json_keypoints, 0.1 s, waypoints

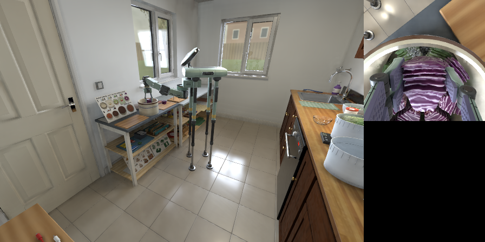R 629 10 959, -3 9 -100, 95 33 0, 52. Base. Camera 383 1782 1467, -7 -91 -41, -100 8 -1
{"arm": {"points": [633.1, -0.6, 1078.3, 595.6, -1.8, 958.8, 663.3, 21.5, 958.8]}, "base": [0.0, 0.0, 0.000]}

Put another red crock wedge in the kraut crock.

{"arm": {"points": [631.7, 4.3, 1032.3, 599.7, 4.7, 912.9, 656.1, 24.5, 912.8]}, "base": [-0.3, -0.4, 0.000]}
